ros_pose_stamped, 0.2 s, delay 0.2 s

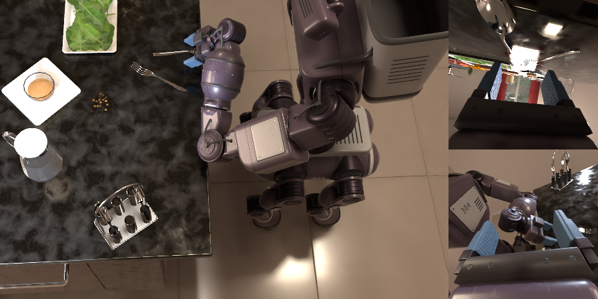R 448 -244 1160, -3 100 -7, 98 1 -21, 94. L 481 -118 956, 70 -6 -71, 5 100 -4, 69. Camera 528 898 2514, -8 -40 -91, -100 6 6
right_pose: {position: {x: 0.4478, y: -0.2438, z: 1.1597}, orientation: {x: -0.562, y: -0.468, z: -0.422, w: 0.536}}
right_gripper: {position: 0.0940}
left_pose: {position: {x: 0.4813, y: -0.1179, z: 0.9565}, orientation: {x: 0.014, y: 0.925, z: -0.029, w: 0.379}}
left_gripper: {position: 0.0685}

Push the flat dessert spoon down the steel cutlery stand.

right_pose: {position: {x: 0.4478, y: -0.2441, z: 1.1597}, orientation: {x: -0.562, y: -0.468, z: -0.422, w: 0.536}}
left_pose: {position: {x: 0.4572, y: -0.1569, z: 0.9347}, orientation: {x: -0.004, y: 0.944, z: -0.001, w: 0.330}}
